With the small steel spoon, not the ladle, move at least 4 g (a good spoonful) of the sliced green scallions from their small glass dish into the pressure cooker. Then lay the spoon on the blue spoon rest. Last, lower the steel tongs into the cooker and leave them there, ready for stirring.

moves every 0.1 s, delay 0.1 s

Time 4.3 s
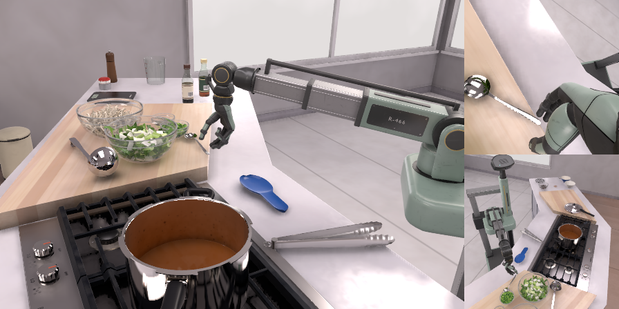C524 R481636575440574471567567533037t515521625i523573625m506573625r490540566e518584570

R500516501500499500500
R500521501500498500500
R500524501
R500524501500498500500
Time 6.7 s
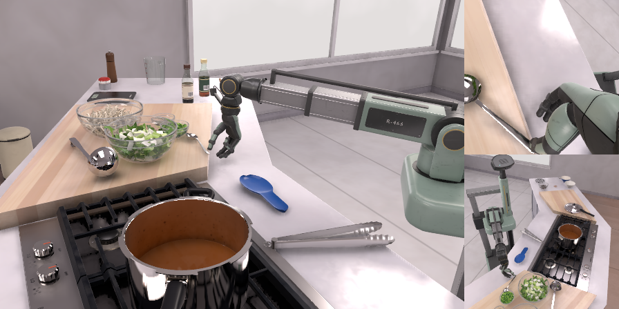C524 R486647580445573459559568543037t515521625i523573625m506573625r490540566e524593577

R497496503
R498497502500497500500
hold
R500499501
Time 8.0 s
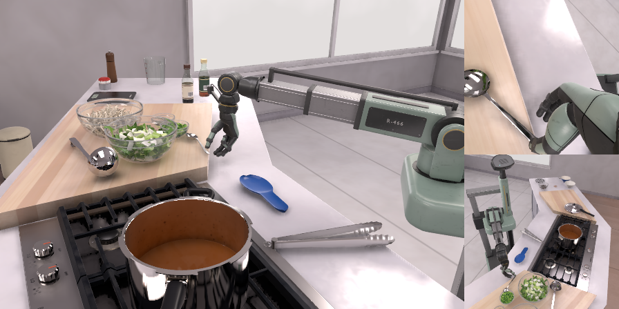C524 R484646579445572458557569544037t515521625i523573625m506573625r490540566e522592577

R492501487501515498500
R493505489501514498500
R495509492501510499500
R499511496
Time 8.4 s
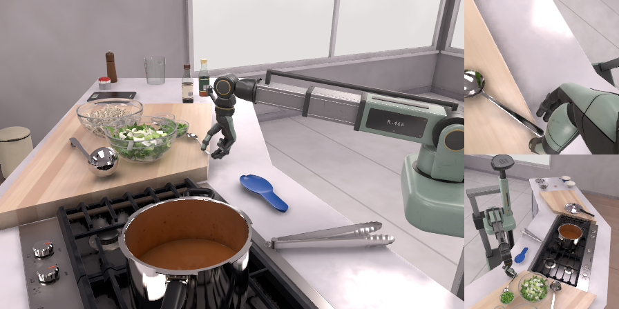C524 R482647575441574469566567535037t515521625i523573625m506573625r490540566e519592571

R503509500500503500500
R507506503
R509503505
R510501506
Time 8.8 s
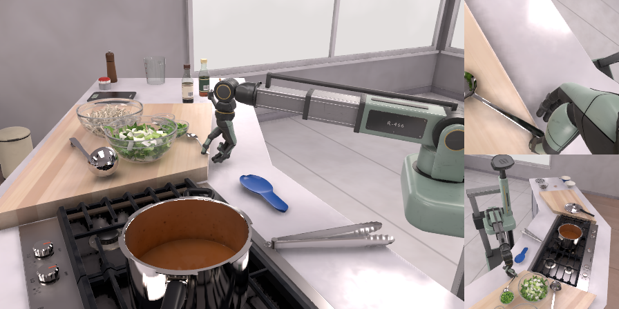C524 R482649575440574471567567532037t515521625i523573625m506573625r490540566e520595570

R510500506
R510501506
R510502505
R509503504
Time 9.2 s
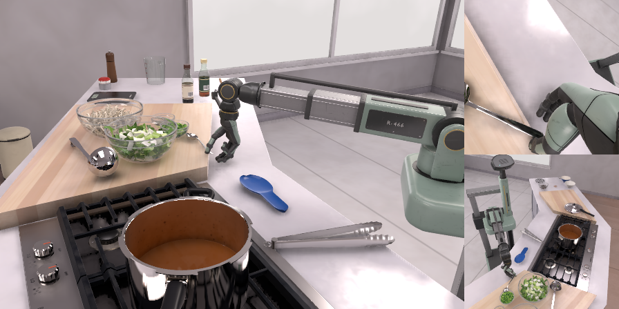C524 R486650577439574471567567532038t515520625i523573625m506573625r490540566e523595571

R507503504
R504502503500499500500t500503499
R501500503500498500500
R499497503500495500500
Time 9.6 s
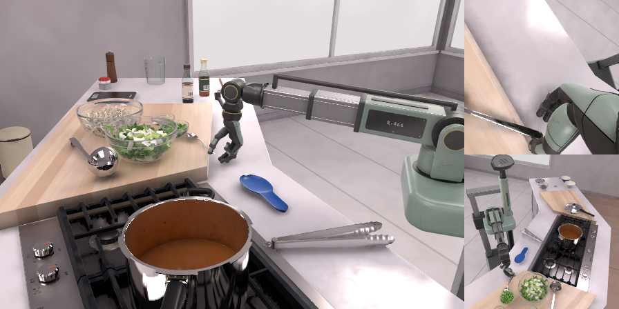C524 R488651578439574471567567532039t515519624i523573625m506573625r490540566e525596572

R497495503499493501500
R496493504499490501500
R495492505499489502500t500500501
R495492505499488502500
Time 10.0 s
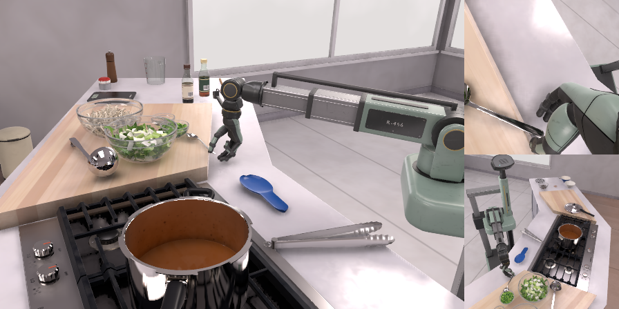C524 R487649578441573467564568536036t515522624i523573625m506573625r490540566e525595574

R495492505499490502500
R496494504499492501500t500499500
hold
R499497501500497500500
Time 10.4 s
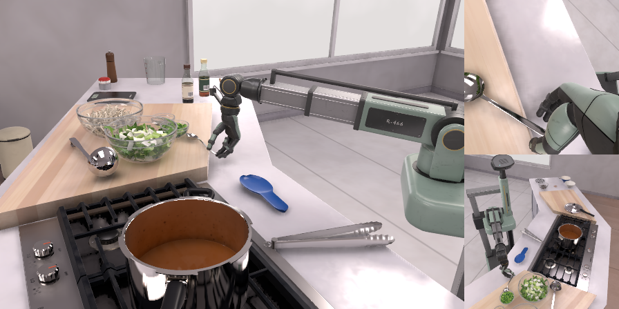C524 R486647580444572459558569543037t515521625i523573625m506573625r490540566e524594577

R499498501500498500500
hold
hold
R500500500
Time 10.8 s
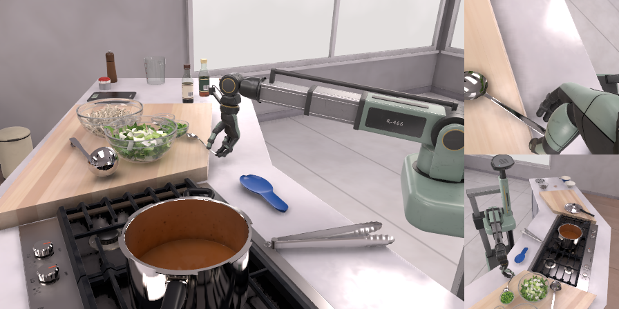C524 R485647580445572458557569544037t515520625i523573625m506573625r490540566e523593577

hold
Rt500502500i500499500m500498500
R500500501499500502500t500506500i500496500m500495500
R500500501497500504500
R500501501495501507500i500496500m500496500
R500502501492501510500t500502499i500499500
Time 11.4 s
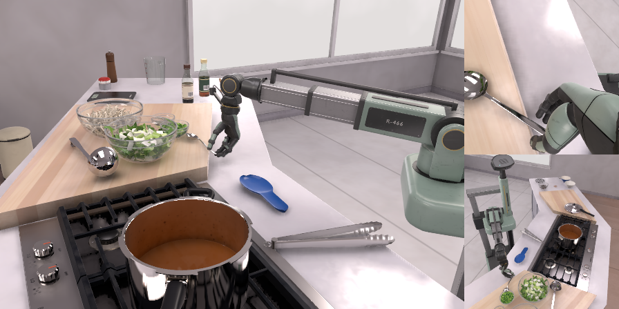C524 R485647580443570456555571543028t515525625i523569625m506568625r490540566e524593578

R500503501489501514500t501510497i500496499m500495498r500500498
R500504501487501517500t500501500i500498500m501500500r500500501
R500505502486502518500t500504500m500498500r500500499
R500505502486502519500t500507498i500497499m500496499r500500498
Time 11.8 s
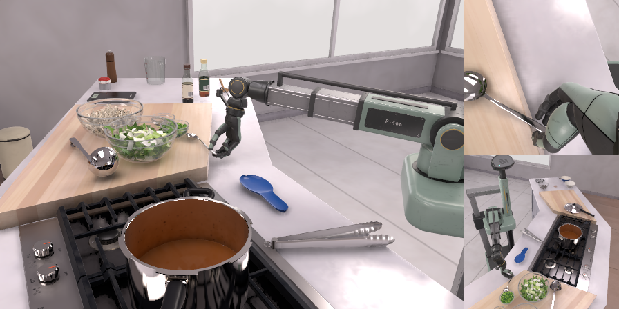C524 R485647580434555450544583534020t515530623i523566625m506565625r490540566e530597582

R500504502487502518500t500497501i500500501m500501501r500500501
R500503501488502516500m500503501r500500501
R500502501491501512500i500502501m500504501
R500501501494501509500
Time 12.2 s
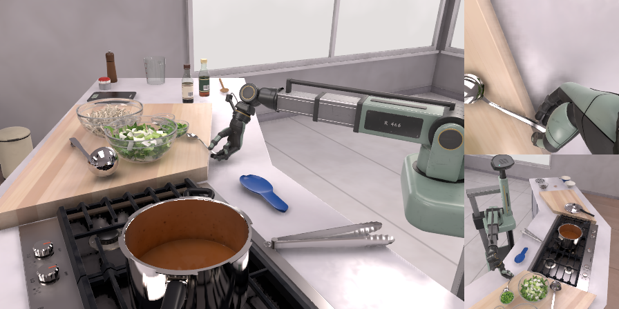C524 R485648580424534445528594520023t515529624i524566626m506566625r490540566e539604587

hold
hold
R500500500499500501500
R499500500
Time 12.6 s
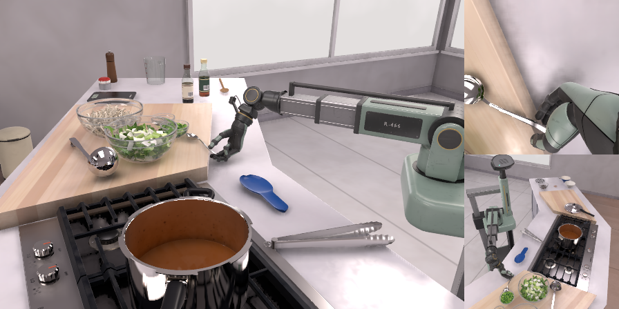C524 R485648580422528444522596516025t515527625i524567625m506567625r490540566e542607589

hold
hold
Rt500504500i500498500m500498500
R500500501499500501500t500507500i500495500m500495500
R500500501498500502500i500495500
